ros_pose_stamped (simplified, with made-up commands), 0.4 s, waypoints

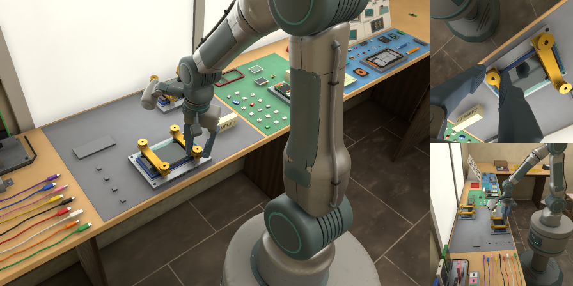R 377 -159 58, 5 1 -100, 97 25 6, 31. Base. Camera 22 474 760, 30 -67 -68, -88 -47 6
pose: {position: {x: 0.3766, y: -0.1587, z: 0.0579}, orientation: {x: 0.614, y: 0.789, z: 0.021, w: 0.018}}
gripper: {position: 0.0312}
base: {forward: 0.0000, left: 0.0000, turn_left: 0.000}

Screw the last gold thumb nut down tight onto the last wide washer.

pose: {position: {x: 0.3676, y: -0.1487, z: 0.0576}, orientation: {x: 0.183, y: 0.983, z: 0.030, w: 0.002}}
base: {forward: 0.0003, left: 0.0002, turn_left: 0.001}
